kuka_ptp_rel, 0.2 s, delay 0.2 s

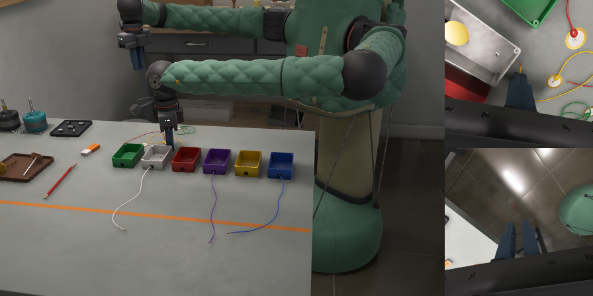R joints 95 59 -78 112 98 -103 134, 703 -315 145, 0 0 -100, -98 -18 0, 12. L joints 98 31 -98 94 96 -85 -146, 827 68 12, 0 0 -100, -46 -89 0, 0. Torso joints 455. Camera 1377 1035 569, -54 -71 -46, -78 62 -4

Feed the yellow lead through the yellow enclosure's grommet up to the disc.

L: PTP_REL {A1 0.60, A2 0.08, A3 0.69, A4 -0.10, A5 0.55, A6 -0.99, A7 -0.14}
